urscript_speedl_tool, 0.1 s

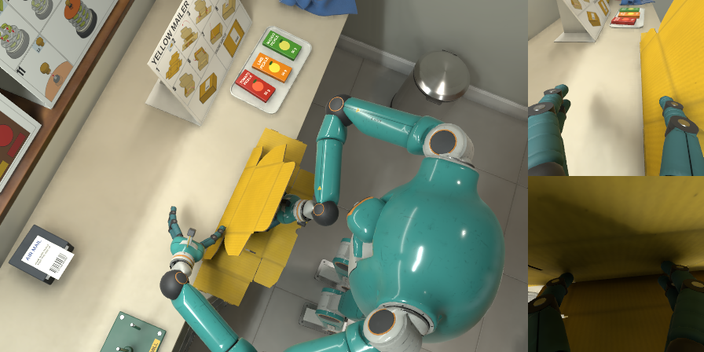R 120 1549 455, -71 66 25, -38 -5 -92, 122, tips 0 -70 145, 12 70 146, -12 69 146. L -58 1495 388, 19 54 82, 95 10 -28, 126, tips 0 72 147, 12 -74 147, -12 -74 147. Base. Camera 2390, 8 94 33, 100 -9 0

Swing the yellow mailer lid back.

speedl(in_tool([0.000, 0.000, 0.000, 0.00, 0.00, 0.00]), a=5) # right
rq_move(11) # right
set_thumb([0.000, 0.000, 0.000]) # right
set_index([0.000, 0.000, 0.000]) # right
set_middle([0.000, 0.000, 0.000]) # right
speedl(in_tool([-0.013, 0.054, 0.011, -0.01, -0.36, -0.03]), a=5) # left
rq_move(0) # left
set_thumb([0.000, 0.000, 0.000]) # left
set_index([0.000, 0.000, 0.000]) # left
set_middle([0.000, 0.000, 0.000]) # left
set_base([0.000, 0.000, 0.00])
